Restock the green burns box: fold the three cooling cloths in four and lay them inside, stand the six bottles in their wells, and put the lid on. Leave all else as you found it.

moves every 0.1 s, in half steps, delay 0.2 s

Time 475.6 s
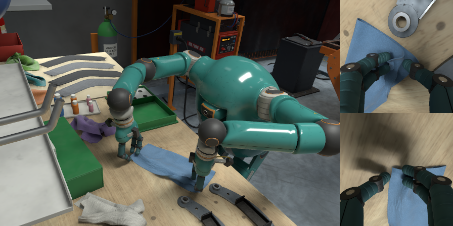C531 R480657444514598516547479586019t500481646i512518647m488517647e485607508 L534658415498597525490525404021t500520645i512482647m488482647e610600399

Lt500502500i500498500m500498500
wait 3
R495500491498498504500 L498500491
R492498483495498509500t500499500 L498498481i500499500m500499500
R491496479491498512500 L497498477
R488492481490498513500t500497500i500503500m500503500 L498492478t500504500i500496500m500496500
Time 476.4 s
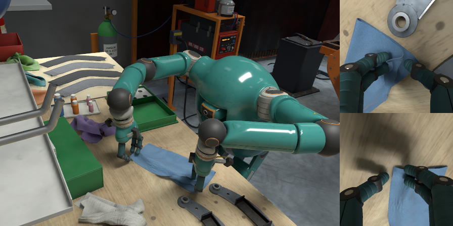C531 R480657443513598515547480586023t500479646i512520647m488520647e485607508 L534658414498597525490525404024t500521645i512480647m488480647e610600399

R493474488495498509500t500496500i500504500 L499474486
R496454495498500504500t500497500i500503500 L499454496t500504500i500496500
R500448497498504501500t500496500i500504500m500504500 L500448500498506501500t500504500i500496500m500497500
R500452500498508501500 L500452500496512501500m500497500
